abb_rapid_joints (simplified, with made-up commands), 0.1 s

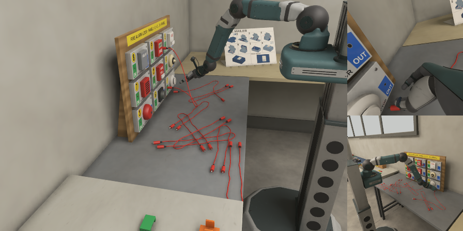R joints 26 78 78 -28 81, 713 -276 871, 78 29 -56, 15 -95 -27, 13, tips 15 27 125, 15 66 126, 6 44 74. Torso joints 796. Base. Camera 155 1236 1442, 34 -83 -45, -93 -36 -4
MoveAbsJ [25.8,77.6,78.5,-28.3,81.0], v10, fine, tool0;
g_MoveTo 12.7;
Set_thumb [15.1,27.4,124.8];
Set_index [15.4,66.2,125.7];
Set_middle [6.1,44.0,74.4];
Set_torso [795.8];
Set_base [0.0,0.0,0.0];

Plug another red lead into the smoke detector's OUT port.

MoveAbsJ [25.5,78.9,80.7,-35.9,75.3], v400, fine, tool0;
g_MoveTo 13.8;
Set_thumb [15.2,26.7,124.8];
Set_index [15.3,67.2,125.7];
Set_middle [6.0,43.6,74.3];
Set_base [0.1,0.0,0.0];
